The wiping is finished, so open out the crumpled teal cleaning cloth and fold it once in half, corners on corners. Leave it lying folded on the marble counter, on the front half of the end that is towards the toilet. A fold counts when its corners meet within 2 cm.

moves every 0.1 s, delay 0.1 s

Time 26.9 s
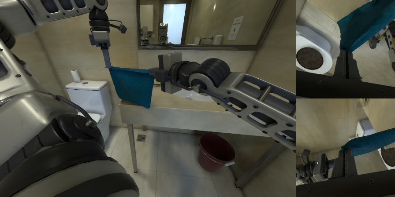C530 R501526350446517583510599486002e575537251 L454526365501600500530500405002e417493307

R486493501489504518500e490495506 L480491499
R491495501492503513500e495491503 L486493500500499501500
R495497500495502508500e497494502 L491495499
R499499500497501504500 L495498500
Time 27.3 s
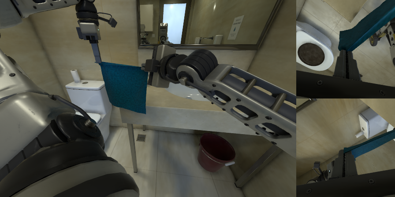C530 R495523350447517583483594470002e570536254 L446521364500600500531500405002e416492304

R501500501499501501500
hold
hold
hold
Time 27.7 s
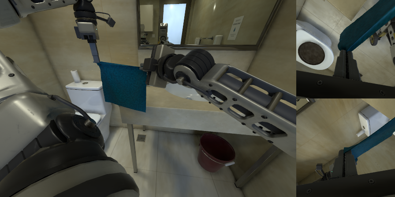C530 R494522350447517583479592468002e569536254 L445521364500600500531500405002e416492303

hold
hold
hold
hold
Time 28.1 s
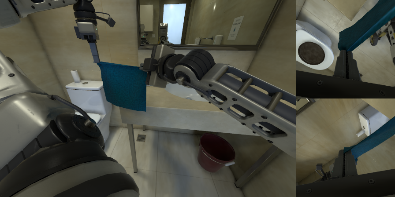C530 R494522350447517583479592468002e569536254 L445521364500600500531500405002e416492303

hold
hold
hold
hold
